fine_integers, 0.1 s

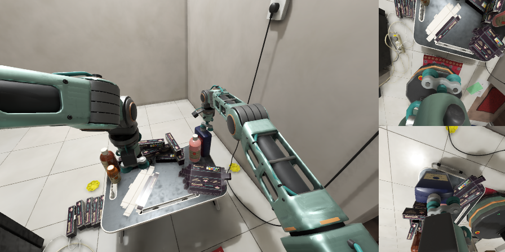R 743 -323 470, 0 -1 -100, -84 -55 0, 40. L 457 38 618, 0 0 -100, 0 -100 0, 40. Camera 133 -26 986, 76 -24 -60, -31 -95 0
74320,-32312,46967,27614,-14913,80,4000,45722,3799,61755,31412,-9,0,4000

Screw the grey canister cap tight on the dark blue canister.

75000,-33045,46919,30123,-8882,90,4000,45721,3793,61744,31416,-9,-5,4000
